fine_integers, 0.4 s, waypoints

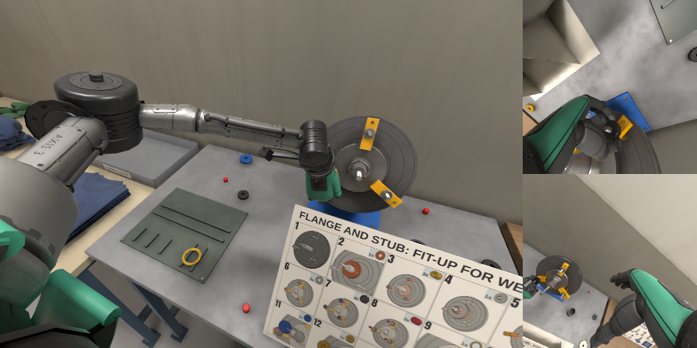R 473 -151 594, 0 0 -100, 100 0 0, 96, tips 15 -12 123, 21 106 124, 4 106 125, -13 107 122, -28 104 102. L 556 92 177, 89 1 -46, 44 25 86, 31, tips 16 -24 124, 24 -68 125, 6 -71 125, -9 -40 60, -21 -40 54. Base. Head 26 39. Camera 87 37 575, 69 33 -65, 43 -90 -1
47328,-15105,59397,-22218,-22206,10,9600,1494,-1203,12306,2111,10564,12424,395,10633,12532,-1254,10668,12163,-2815,10436,10223,55558,9194,17688,13078,17044,8117,3081,1626,-2377,12393,2427,-6806,12503,625,-7110,12522,-947,-3972,5978,-2100,-3953,5433,0,0,0,4465,6841

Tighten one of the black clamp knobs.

47314,-15097,59358,-22212,-22204,3,9600,1492,-1200,12307,2112,10562,12425,393,10631,12533,-1256,10666,12164,-2816,10434,10224,55644,9014,17688,20552,11230,12592,1654,1640,-4692,11677,2259,-5718,12206,609,-5784,12090,-953,-3985,5854,-2101,-4053,5233,-36,3,0,4460,6839
